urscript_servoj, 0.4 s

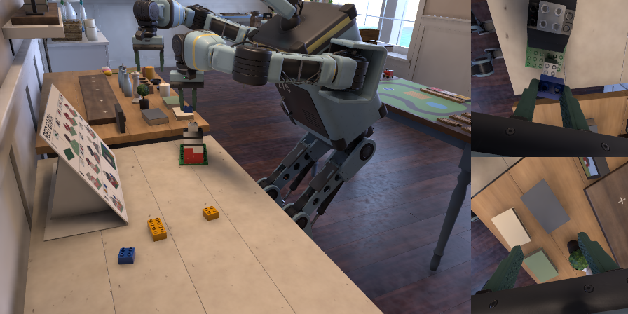R joints 144 47 -99 86 104 -97 -32, 565 -307 243, 1 0 -100, 95 -32 0, 77. L joints 129 5 -90 83 -83 91 148, 498 -47 161, 0 0 -100, 94 -35 0, 30. Torso joints 325. Base. Camera 857 1115 561, -38 -81 -44, -91 41 3
servoj([2.5155, 0.8230, -1.7338, 1.5096, 1.8176, -1.6944, -0.5605]) # right
rq_move(75) # right
servoj([2.2596, 0.0805, -1.5693, 1.4524, -1.4491, 1.5955, 2.5840]) # left
rq_move(184) # left
set_torso([0.325])
set_base([0.000, 0.000, 0.0000])

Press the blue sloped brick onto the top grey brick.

servoj([2.5155, 0.8238, -1.7335, 1.5107, 1.8179, -1.6941, -0.5604]) # right
servoj([2.1455, 0.0617, -1.6519, 1.4476, -1.5533, 1.4855, 2.6326]) # left
rq_move(254) # left
